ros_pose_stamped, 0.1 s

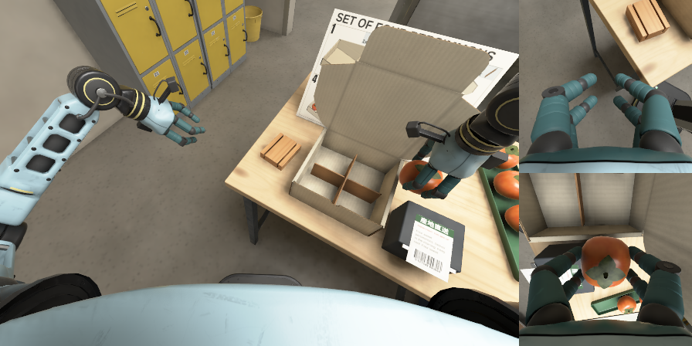R 356 -338 137, 10 -8 -99, 86 -49 13, 56, tips 19 -36 131, 19 36 131, -19 36 131, -19 -36 131. L 499 189 106, 30 -53 -79, -87 -49 0, 23, tips 19 20 131, 19 -19 131, -19 -20 131, -19 20 131. Base. Camera 120 1 525, 51 2 -86, 3 -100 0
right_pose: {position: {x: 0.3562, y: -0.3378, z: 0.1369}, orientation: {x: 0.862, y: 0.503, z: 0.023, w: 0.062}}
right_gripper: {position: 0.0556}
right_thumb: {thumb_x: 0.0188, thumb_y: -0.0361, thumb_z: 0.1307}
right_index: {index_x: 0.0186, index_y: 0.0357, index_z: 0.1313}
right_middle: {middle_x: -0.0186, middle_y: 0.0358, middle_z: 0.1315}
right_ring: {ring_x: -0.0186, ring_y: -0.0362, ring_z: 0.1314}
left_pose: {position: {x: 0.4993, y: 0.1886, z: 0.1058}, orientation: {x: 0.817, y: -0.476, z: 0.280, w: 0.163}}
left_gripper: {position: 0.0234}
left_thumb: {thumb_x: 0.0186, thumb_y: 0.0202, thumb_z: 0.1310}
left_index: {index_x: 0.0186, index_y: -0.0195, index_z: 0.1307}
left_middle: {middle_x: -0.0186, middle_y: -0.0202, middle_z: 0.1314}
left_ring: {ring_x: -0.0186, ring_y: 0.0200, ring_z: 0.1309}
base: {forward: 0.0000, left: 0.0000, turn_left: 0.000}

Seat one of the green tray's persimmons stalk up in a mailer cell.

right_pose: {position: {x: 0.3985, y: -0.2774, z: 0.1371}, orientation: {x: 0.863, y: 0.500, z: 0.036, w: 0.064}}
right_gripper: {position: 0.0411}
right_thumb: {thumb_x: 0.0187, thumb_y: -0.0308, thumb_z: 0.1302}
right_index: {index_x: 0.0186, index_y: 0.0265, index_z: 0.1302}
right_middle: {middle_x: -0.0186, middle_y: 0.0252, middle_z: 0.1303}
right_ring: {ring_x: -0.0186, ring_y: -0.0260, ring_z: 0.1302}
left_pose: {position: {x: 0.4992, y: 0.1892, z: 0.1058}, orientation: {x: 0.817, y: -0.476, z: 0.281, w: 0.164}}
left_gripper: {position: 0.0236}
left_thumb: {thumb_x: 0.0186, thumb_y: 0.0195, thumb_z: 0.1310}
left_index: {index_x: 0.0186, index_y: -0.0196, index_z: 0.1306}
left_middle: {middle_x: -0.0186, middle_y: -0.0203, middle_z: 0.1313}
left_ring: {ring_x: -0.0186, ring_y: 0.0197, ring_z: 0.1309}
